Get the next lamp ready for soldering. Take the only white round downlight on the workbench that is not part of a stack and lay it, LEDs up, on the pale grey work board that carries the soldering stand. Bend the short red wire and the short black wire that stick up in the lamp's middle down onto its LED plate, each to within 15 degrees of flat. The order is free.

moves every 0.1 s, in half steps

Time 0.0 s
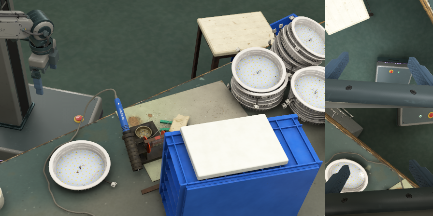C547 R428781542500600500519500598110e359688499 L570782682500600500481500402110e482742700

R497496500 L498498503
R498502496498494499500
R498510489498486499494
R498520479498474496500 L499498502
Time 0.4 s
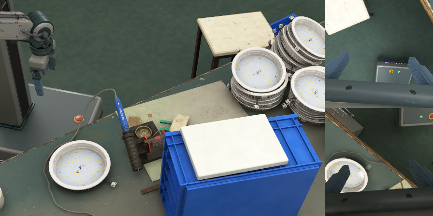C547 R428783541500600499515501599110e358689499 L570782682500600500481500402110e482742700

R500530467496464495482
R500536457495456494500
R502540451493450492470
R500540447493448492500
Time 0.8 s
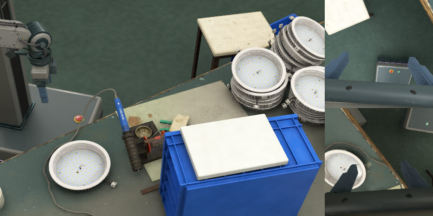C547 R429789535504600498492503600080e358688499 L570782682500600500481500402110e482742700

R500540447493448492488
R498540446494448491500
R499540444494448491488
R499538444494446491500
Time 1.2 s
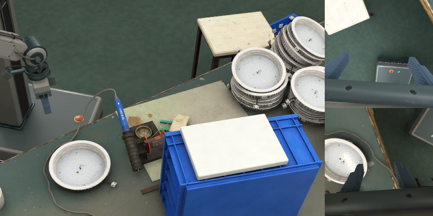C547 R429795526509600497465506593056e358686498 L570782682500600500481500402110e482742700

R501538446493446492488
R498538446492446491500
R500538447492448491489
R500540447492448491500
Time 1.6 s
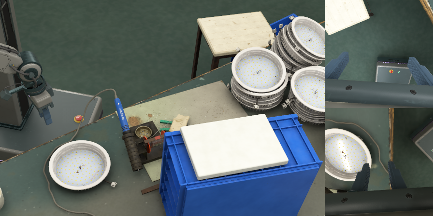C547 R429802518514599496440511579033e355689500 L570782682500600500481500402110e482742700

R501540448493448492500
R502542451493446492500
R502542454493446492500
R504544455494446491500
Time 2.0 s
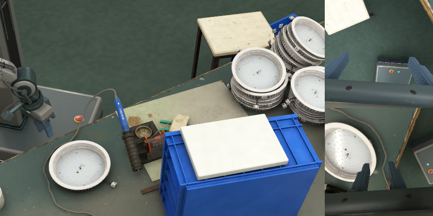C547 R430809510519598498421516559033e349697504 L570782682500600500481500402110e482742700

R504546458494446491500
R506546462494448491500
R507546468493452492500
R505540474493458492500
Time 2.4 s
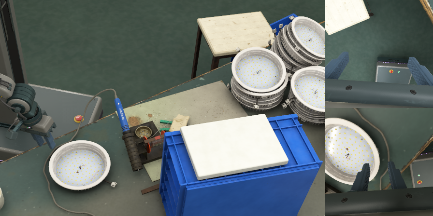C547 R431817504523597502409521536033e345708510 L570782682500600500481500402110e482742700

R504534481494466495500
R502522487495476496500
R500512493497486498500
hold
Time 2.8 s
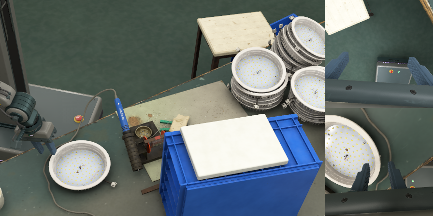C547 R431821501525597503406524523033e344715513 L570782682500600500481500402110e482742700

hold
R499496502
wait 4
R498494503
R498492503
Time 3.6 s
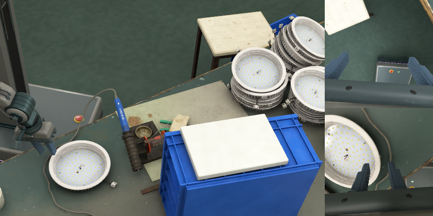C547 R431821501525597503406524523033e344715514 L570782682500600500481500402110e482742700

hold
hold
R498496503
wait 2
R502508501
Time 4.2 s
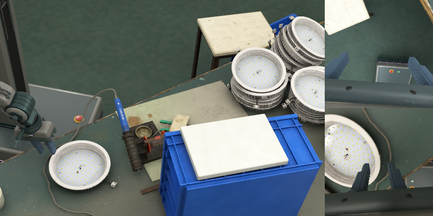C547 R431820501525597503406524523033e344714513 L570782682500600500481500402110e482742700

R504520501
R509538502
R513548502
R513552502498500499500
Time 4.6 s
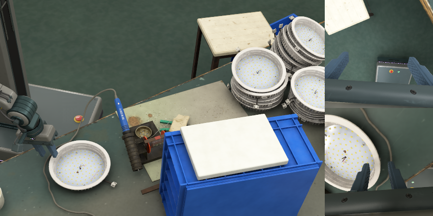C547 R433825501525597503406524523033e345722518 L570782682500600500481500402110e482742700

R513548502
R510538503
R508526503
R503516502
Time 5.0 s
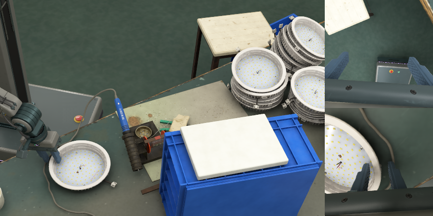C547 R435832501525597502406524522033e346732523 L570782682500600500481500402110e482742700

R500506503
hold
R499500502500500500467
hold
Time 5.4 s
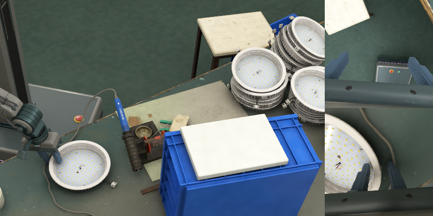C547 R435833501525597502406524522033e347733524 L570782682500600500481500402110e482742700

hold
hold
hold
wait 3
R502482494
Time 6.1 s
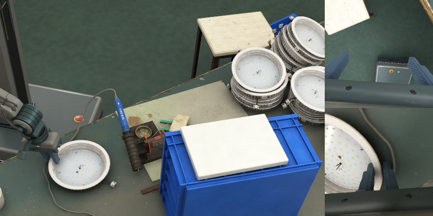C547 R435833501526597502406524523016e347733524 L570782682500600500481500402110e482742700

R508464486
R518436473
R524414465
R531390458
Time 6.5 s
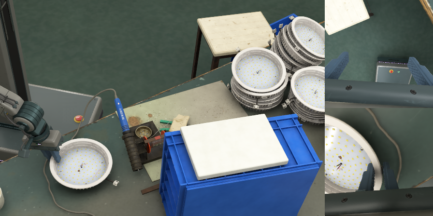C547 R437824497525597502405524523015e348727519 L570782682500600500481500402110e482742700

R537376458
R545366464500502497500
R550364473
R559366492500504497500
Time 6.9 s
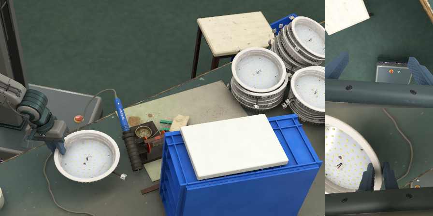C547 R444805491525597502406524523015e353708506 L570782682500600500481500402110e482742700

R566374515500504500500
R575392547500506500500
R582412574500508500500
R583436595500508497500
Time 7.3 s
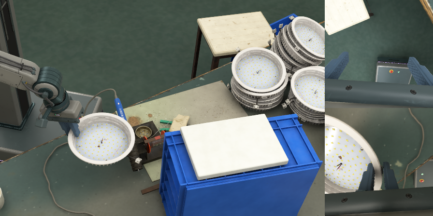C547 R456789497524597501406523527015e359697501 L570782682500600500481500402110e482742700

R584456608500510497500 L496496502
R585472617500508497500
R587482621500508497500
R588488622500508497500
